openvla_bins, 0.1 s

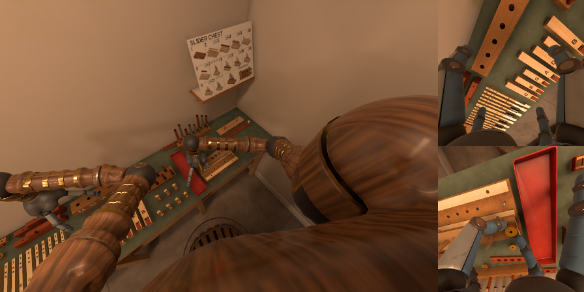R -128 126 961, 2 50 87, -92 -32 21, 34, tips 0 -27 179, 146 0 158, 0 27 179, -146 0 158. L -703 281 696, 0 56 83, 91 -35 24, 195, tips 0 110 179, 110 0 179, 0 -110 179, -110 0 179. Base. Head -25 56. Camera 1716, 0 -55 -83

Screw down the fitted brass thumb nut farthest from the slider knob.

128 128 128 128 128 128 45 128 128 128 128 128 128 128 128 128 128 128 128 128 128 128 128 128 128 255 128 128 128 128 128 128 128 128 128 128 128 128 128 128 128 128 128
